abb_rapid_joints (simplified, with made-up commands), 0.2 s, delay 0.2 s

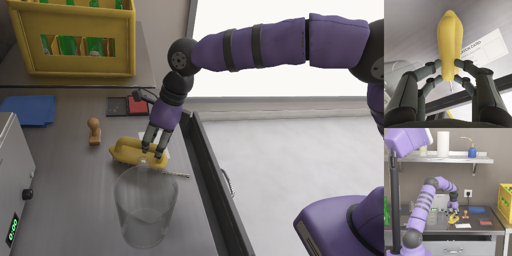R joints -70 39 -13 76 18 57 78, 326 560 983, -2 21 -98, 90 -43 -11, 21, tips 18 -18 146, 18 18 146, -18 19 146, -18 -18 146. Torso joints 513. Camera -138 638 1442, 73 -27 -63, -23 -96 14
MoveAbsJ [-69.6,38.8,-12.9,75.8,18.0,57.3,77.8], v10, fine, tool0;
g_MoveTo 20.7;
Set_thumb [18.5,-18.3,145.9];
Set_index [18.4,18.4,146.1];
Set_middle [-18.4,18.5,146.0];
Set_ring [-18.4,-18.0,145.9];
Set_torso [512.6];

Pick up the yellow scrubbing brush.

MoveAbsJ [-75.7,30.7,-18.2,90.9,17.4,49.8,92.5], v400, fine, tool0;
g_MoveTo 6.1;
Set_thumb [18.4,-6.1,141.6];
Set_index [18.4,-0.6,138.9];
Set_middle [-18.4,0.2,138.8];
Set_ring [-18.4,0.3,138.2];
